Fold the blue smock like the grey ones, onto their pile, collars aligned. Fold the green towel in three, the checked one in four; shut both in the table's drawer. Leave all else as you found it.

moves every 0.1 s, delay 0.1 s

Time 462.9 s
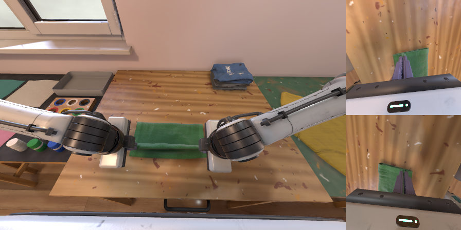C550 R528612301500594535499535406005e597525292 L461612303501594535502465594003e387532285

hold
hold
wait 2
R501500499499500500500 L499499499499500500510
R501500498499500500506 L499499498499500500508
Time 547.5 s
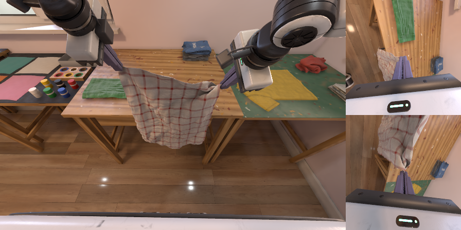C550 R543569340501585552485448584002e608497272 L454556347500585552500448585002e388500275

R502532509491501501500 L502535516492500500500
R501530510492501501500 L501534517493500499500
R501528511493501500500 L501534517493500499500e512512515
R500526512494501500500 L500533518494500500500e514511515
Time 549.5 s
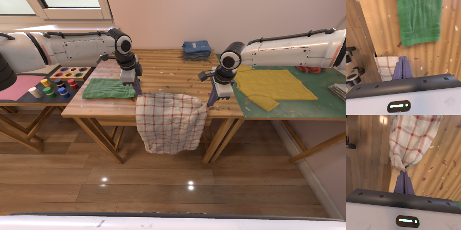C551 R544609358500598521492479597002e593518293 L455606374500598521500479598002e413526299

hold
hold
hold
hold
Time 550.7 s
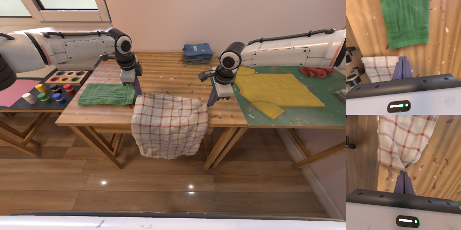C550 R544609358501598521492479597002e593518290 L455605374500598521500479598002e413526296

B562500501
B562500501
B559500501
B553500501
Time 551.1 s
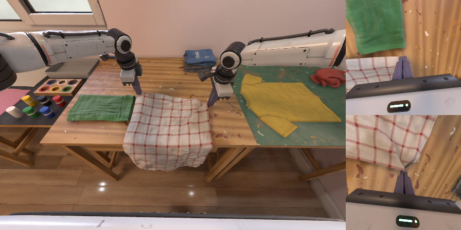C551 R544609358500598521492479597002e593518289 L455605374500598521500479598002e413526296

B545500501
B534500501
B522500500
B509500500
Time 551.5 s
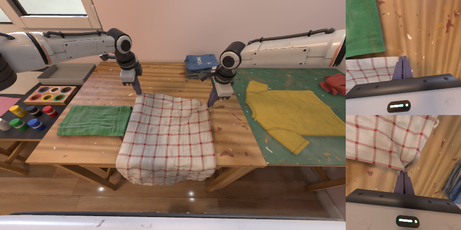C551 R544609358500598521492479598002e593518291 L455606374500598521500479598002e413526297

hold
hold
hold
hold
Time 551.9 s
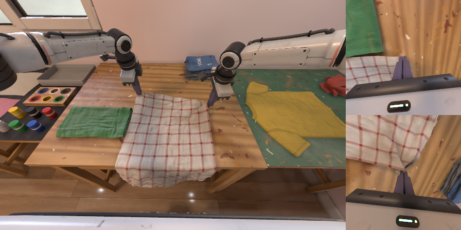C550 R544609358500598521492479597002e593518293 L455605374500598521500479598002e413526299

hold
hold
hold
hold
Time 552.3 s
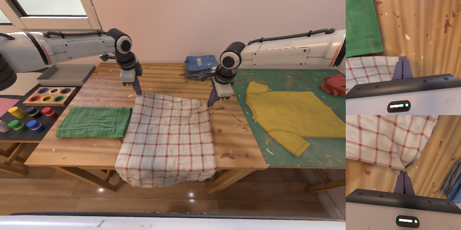C550 R544609358500598521492479597002e593518293 L455605374500598521500479598002e413526299

hold
R500501501 L500503501
R501503502499501500500 L501506502
R502506503 L502510503
R502507503498502501500 L502512504
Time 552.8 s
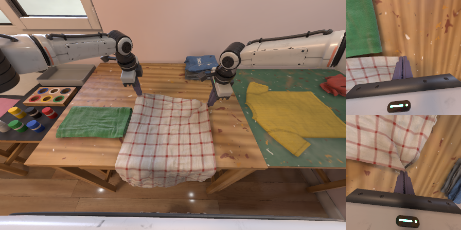C550 R544610358501598520493480598002e592518293 L455607374500598521500479598002e413527299

R502507503 L501513505
R502507503499502500500 L501513504500501500500
R502505503499501500500 L501510504
R501504502499501500500 L501507503
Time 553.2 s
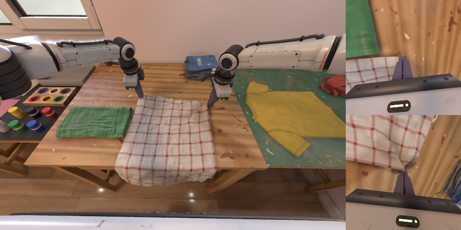C551 R545613360500598518495482598002e591521294 L456613376500598521501479598002e416531301

hold
hold
hold
hold
R500500502499500501510
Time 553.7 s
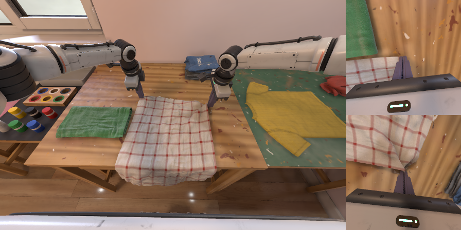C550 R545614360501598518496482598002e591522294 L456614377500598521501479598002e417532301

R501500503499500501516
R501500504499500500500
R502499505498500500527
R502498508497500500500
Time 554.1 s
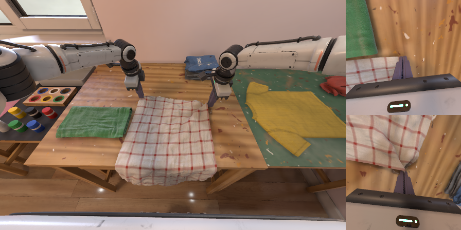C550 R545614361500599517496483598006e590522295 L456614377500598521501479598002e416532301

R503497510497501500512
R503495511497501500500
R503492511497501500500
R502489510496501500500
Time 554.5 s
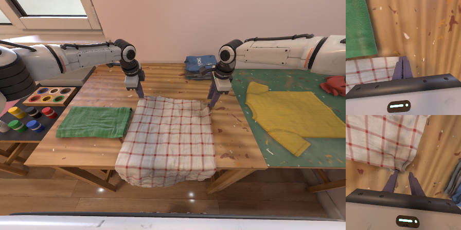C551 R547612366500599512497488599039e585525297 L456614377500598521501479598002e416532301

R501487508496500500496
R501485507497500500500
R501485505497500500495
R500487504497500500500
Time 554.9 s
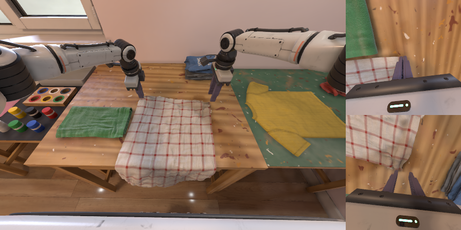C551 R547607369500600506497494600039e581525299 L456614377500598521501479598002e417532301

R500491503498500500500
R500495502
hold
hold
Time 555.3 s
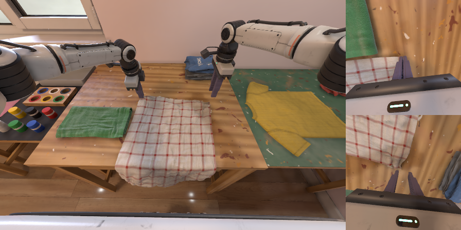C551 R547603370499600503497497600034e577525300 L456614377500598521501479598002e417532301

hold
R499503499
R498506499499501500495
R497511498
R496513497499502500491
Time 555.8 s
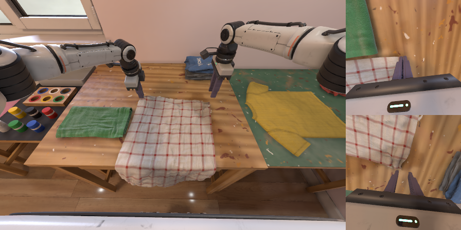C550 R547604370500600503498497600034e577526300 L456614377500598521501479598002e416532301

R496515497499502499500
R496515497498502499490e491505502
R496516498
R497516499
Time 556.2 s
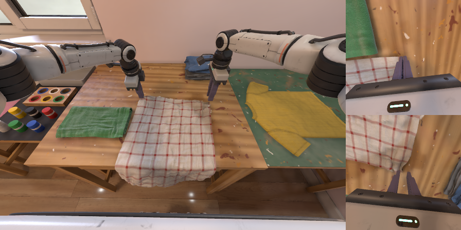C551 R545611369500600500501500600024e574529301 L456614377500598521501479598002e417532301

R499516499
R500514500
R499511500
R499508500
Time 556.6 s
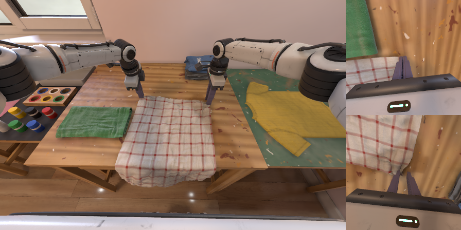C550 R544617368500600500501500600024e573532301 L456614377500598521501479598002e416531301

R500504500
hold
hold
hold
R500500499500500500494
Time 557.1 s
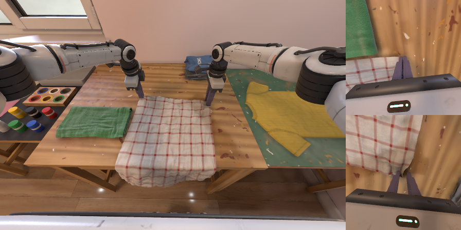C550 R544619368500600500501500600024e573533301 L456614377500598521501479598002e416531301

R500501499500500500489
R500501499
R500501499500501500484
R500500499
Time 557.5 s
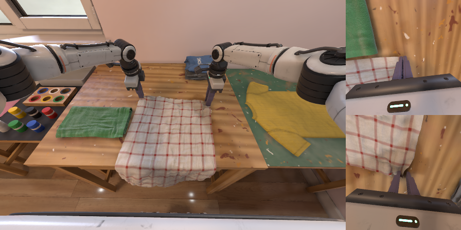C550 R544619368500600500501500600013e573533301 L456614377500598521501479598002e416531301

R500500499
R500500499
hold
hold
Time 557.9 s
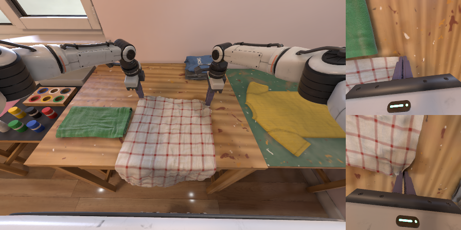C550 R544619367500600500502500600007e574533301 L456614377500598521501479598002e416532301

R500500500500500500495
hold
hold
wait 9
R500498502501499500500
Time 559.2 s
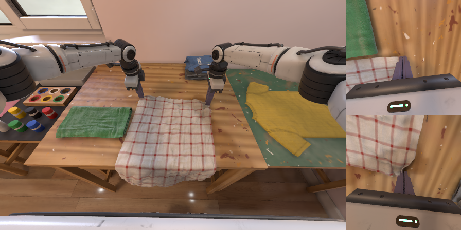C550 R544619367500600500502500600002e574533301 L456614377500598521501479598002e416531301

R501495504503499500500 L500499501501500500500
R502491507506500500500 L501498501502500500500
R502489510508500500500 L501497502503500500500
R502490513509500501500 L501496505504500499500
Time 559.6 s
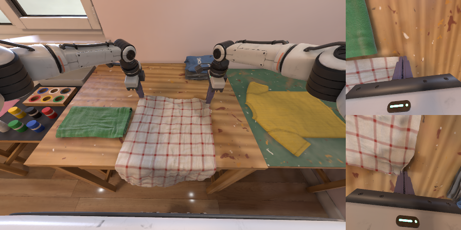C551 R545616370500600507501493600002e576531300 L456613377500597523501477597002e416531301

R502491515510500501500 L501496507504500499500
R503492517512500500500 L501496509505500500500
R503493518512500500500e509490496 L502496509506500500500
R503493517512500500500 L501496509506500500500
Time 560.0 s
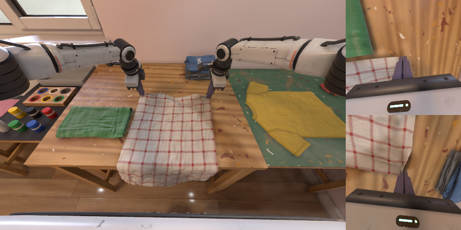C551 R546613376500597522501478597002e581527299 L457612380501595530501470595002e415530300

R503494516511500500500 L500496509505500500500
R503495513508500500500 L500497508504500500500
R502497509506500500500 L501498505503500500500
R500499504 L500499503
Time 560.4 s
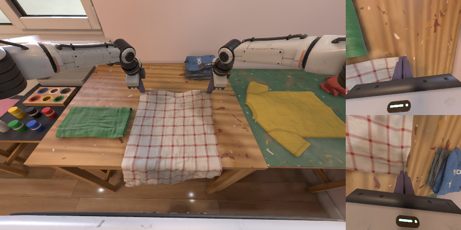C550 R547610383500593536501464593002e584524298 L457610384501593536501464593002e414530300

hold
hold
hold
hold
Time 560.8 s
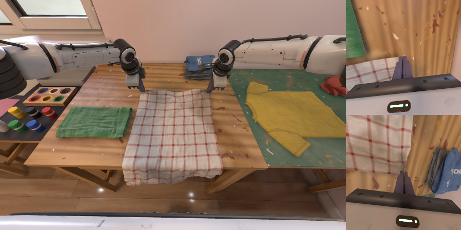C551 R547610383500593537501463593002e585524297 L457610384501593537501463593002e414530300

hold
L501500499
hold
L500500500
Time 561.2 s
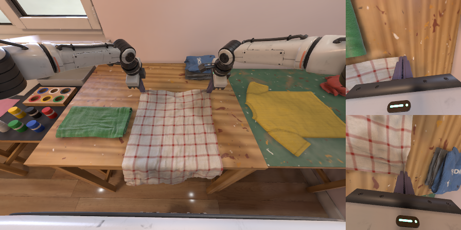C551 R547610383500593537501463593002e585524297 L457610384501593537501463593002e414530300

Le501496500
R500500501
hold
R500500500
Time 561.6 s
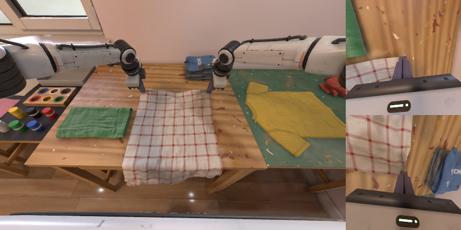C550 R547610383500593537501463593002e585524297 L457610384501593537501463593002e414529300

hold
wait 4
R501498503502500500500 L500498503502500500500
R501495506503500500500 L500495507503500500500
R501492510505500500500 L500492511505500500500
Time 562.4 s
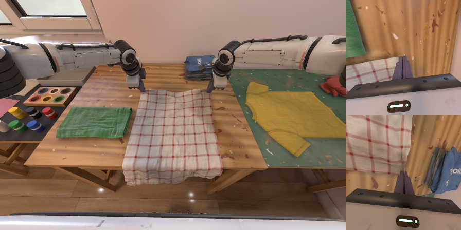C550 R547609384500592539501461592002e585524297 L457609386501592539501461592002e414529300

R501490513507500499500 L500490514506500500500
R501488515508500499500 L500488517508500500500
R500486517509500500500 L500485520509500500500
R501485517509500500500 L500485519509500500500
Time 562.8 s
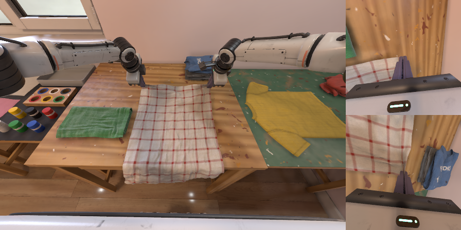C551 R547605390501588548500452588002e585523297 L457605392501588548501452588002e414528300

R501484517509500500500 L500484519509500500500
R501483517508500500500e497493500 L500484519508500500500
R501483516507501500500 L500483518507500500500
R500483516506500500500 L500482517507500500500
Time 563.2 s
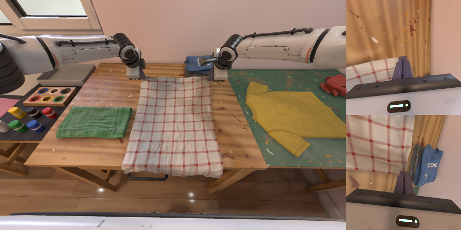C550 R548598397501581558501442581002e585520297 L457598400501581558501442581002e415527300

R500483516506500500500 L501482517506500500500e506495501
R500484514506500500500 L500484515505499500500e507494501
R500486512505500500500 L500487512505499500500
R501489509504500500500 L500489509504500500500
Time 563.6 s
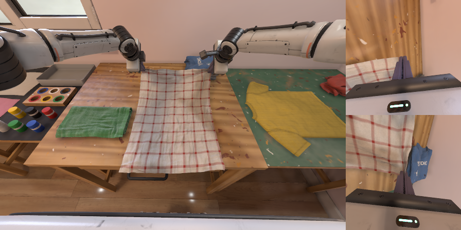C551 R548590403501576565501435576002e583519297 L457590407500576565501435576002e417525300

R500492506503500500500 L500492507503500500500
R500496504 L500496504
hold
hold
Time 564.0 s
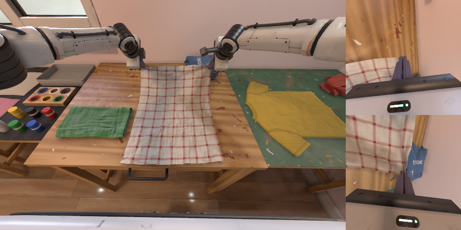C550 R548587406501574567501433574002e583519297 L457587409500574567501433574002e418524301

L500500500
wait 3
R500497497 L500497497
R500494494499500500500 L500494494499501500500
R500490491 L499490491
R499488488499500499500 L500488488499500500500
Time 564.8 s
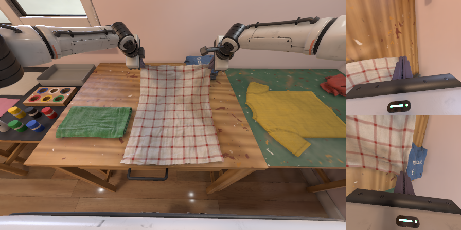C551 R548586405501574567501433574002e584517296 L457586408500574567501433574002e417523300

R499484485499500499500 L499484485498500500500
R500481482498500500500e509481491 L499481481
R499478478497499500500 L499479477498500500500
R499477474497499499500 L499478474497500500500
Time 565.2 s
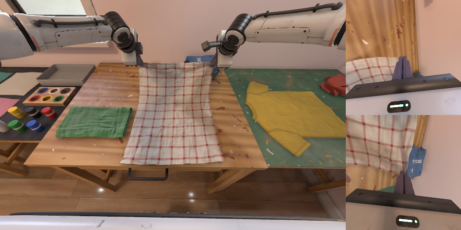C551 R547579397501576565500435576002e589509292 L457579400501576565501435576002e410516296

R498479472496499499500 L499479471496500500500
R499481471496500500500 L499481469495500500500e486483488
R499482470495500500500 L498482469495500500500e487482487
R498483469495499500500 L498483468495500500500
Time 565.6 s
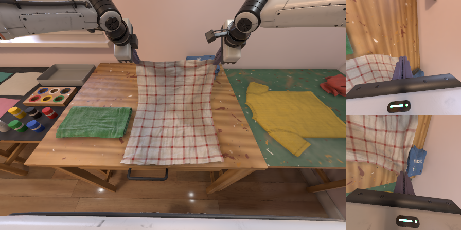C551 R547571386501579562499438579002e593504287 L457571389501579562501438579002e405511292

R498486468495499499500e509486486 L499486466494500500500
R499489466494499499500e508486486 L499489465493500500500
R499491465493500500500 L499491464493500500500
R499493465492500500500 L499493464493500500500
